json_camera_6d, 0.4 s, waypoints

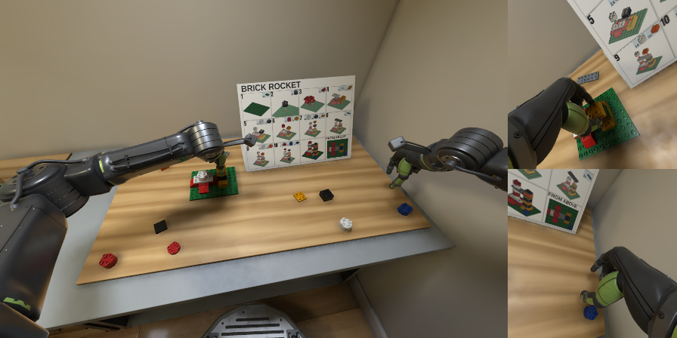R 410 25 561, -1 69 72, 31 -68 66, 27, tips 15 17 125, 15 76 125, 7 43 74, -10 40 66, -21 40 59. L -109 -2 621, -1 70 72, 18 71 -68, 14, tips 15 -26 124, 15 -66 125, 7 -45 63, -10 -43 56, -22 -42 51. Base. Head -2 46. Camera 525, 0 -69 -72
{"right": {"position": [0.410, 0.025, 0.561], "rotation": [-0.950, -0.233, 0.207, 0.312, -0.683, 0.660], "gripper": 0.027, "thumb": [0.015, 0.017, 0.125], "index": [0.015, 0.076, 0.125], "middle": [0.007, 0.043, 0.074], "ring": [-0.010, 0.040, 0.066], "little": [-0.021, 0.040, 0.059]}, "left": {"position": [-0.109, -0.002, 0.621], "rotation": [0.984, -0.125, 0.128, 0.179, 0.708, -0.683], "gripper": 0.014, "thumb": [0.015, -0.026, 0.124], "index": [0.015, -0.066, 0.125], "middle": [0.007, -0.045, 0.063], "ring": [-0.010, -0.043, 0.056], "little": [-0.022, -0.042, 0.051]}, "base": [0.000, 0.000, 0.000], "head": [-0.034, 0.801]}

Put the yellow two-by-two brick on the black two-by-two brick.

{"right": {"position": [0.410, 0.025, 0.561], "rotation": [-0.950, -0.232, 0.208, 0.312, -0.684, 0.660], "gripper": 0.028, "thumb": [0.015, 0.018, 0.125], "index": [0.015, 0.076, 0.125], "middle": [0.007, 0.043, 0.074], "ring": [-0.010, 0.040, 0.066], "little": [-0.021, 0.040, 0.059]}, "left": {"position": [-0.110, 0.001, 0.625], "rotation": [0.984, -0.126, 0.128, 0.180, 0.707, -0.684], "gripper": 0.000, "thumb": [0.019, -0.061, 0.110], "index": [0.021, -0.033, 0.110], "middle": [0.007, -0.045, 0.063], "ring": [-0.010, -0.043, 0.056], "little": [-0.022, -0.042, 0.051]}, "base": [0.000, 0.000, 0.000], "head": [-0.033, 0.801]}
